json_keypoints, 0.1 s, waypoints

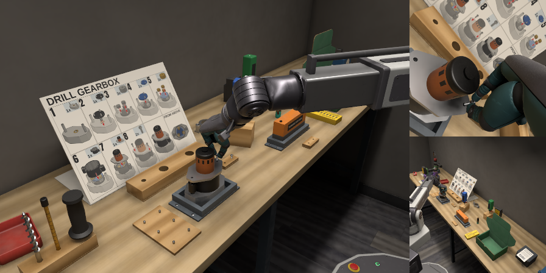R 684 246 117, -8 -22 -97, 93 -37 1, 0, tips 16 40 122, 16 59 122, 7 33 76, -8 30 68, -17 31 61. Base. Camera 469 971 575, 29 -83 -48, -95 -32 -1
{"arm": {"points": [693.1, 272.7, 233.4, 674.3, 249.4, 116.7, 692.9, 242.0, 116.9], "thumb": [15.9, 39.8, 121.5], "index": [16.2, 59.3, 121.7], "middle": [6.8, 33.3, 76.0], "ring": [-7.8, 29.6, 68.1], "little": [-17.1, 30.7, 60.7]}, "base": [0.0, 0.0, 0.000]}

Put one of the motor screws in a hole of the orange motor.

{"arm": {"points": [694.4, 272.8, 226.3, 674.8, 249.7, 109.8, 693.3, 242.3, 109.8], "thumb": [16.8, 46.4, 119.0], "index": [16.7, 55.2, 121.2], "middle": [6.9, 33.1, 75.6], "ring": [-7.9, 29.6, 66.5], "little": [-16.6, 31.0, 62.0]}, "base": [0.2, -0.1, 0.000]}
